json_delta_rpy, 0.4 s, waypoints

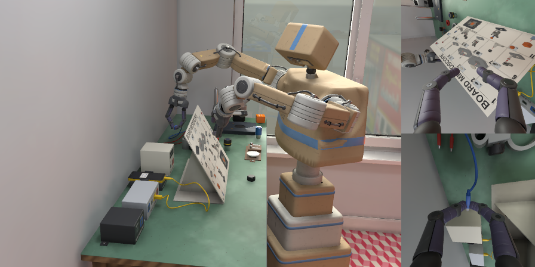R 531 -308 154, 16 0 -99, -85 50 -14, 1, tips 0 -9 145, 0 8 145. L 443 95 281, 5 -77 -64, 4 64 -77, 33, tips 0 25 146, 0 -24 146. Base. Camera 807 1597 785, -19 -93 -33, -98 20 1

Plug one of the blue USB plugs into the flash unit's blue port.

{"right": {"position": {"x": -9.6, "y": 38.0, "z": 56.7}, "rotation": {"roll": 1.2, "pitch": 2.4, "yaw": -9.2}, "grip": 0.00, "thumb": {"thumb_x": 0.0, "thumb_y": 32.4, "thumb_z": -22.7}, "index": {"index_x": 0.0, "index_y": -43.6, "index_z": -36.1}}, "left": {"position": {"x": 0.1, "y": 0.3, "z": -0.3}, "thumb": {"thumb_x": 0.0, "thumb_y": 0.2, "thumb_z": 0.0}, "index": {"index_x": 0.0, "index_y": -0.4, "index_z": 0.1}}, "base": {"forward": -0.1, "left": -0.1, "turn_left": 0.0}}
